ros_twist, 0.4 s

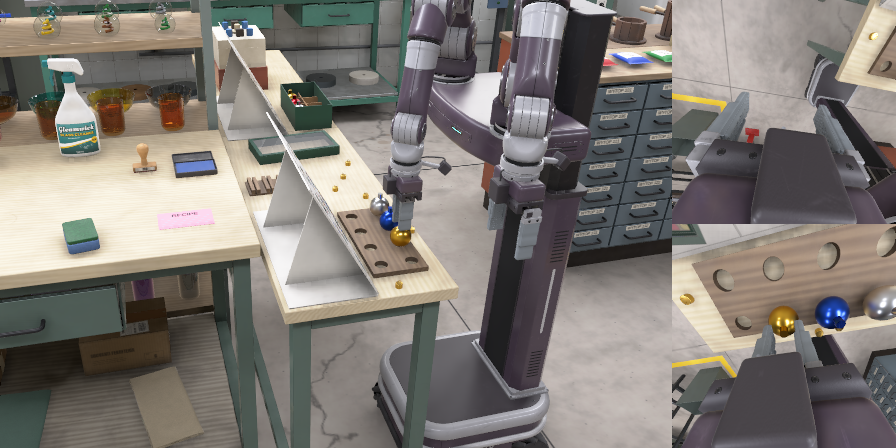R 298 142 72, 0 0 -100, -1 -100 0, 30. L 239 499 226, 0 0 -100, 0 -100 0, 94. Base. Camera 832 1431 841, -25 -84 -49, -96 27 2

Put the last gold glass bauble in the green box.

right_twist: {linear: {x: 0.002, y: 0.000, z: -0.004}, angular: {x: 0.00, y: 0.00, z: 0.00}}
right_gripper: {position: 0.010}
left_twist: {linear: {x: 0.000, y: 0.000, z: 0.000}, angular: {x: 0.00, y: 0.00, z: 0.00}}
left_gripper: {position: 0.094}
cmd_vel: {linear: {x: 0.000, y: 0.000}, angular: {z: 0.000}}
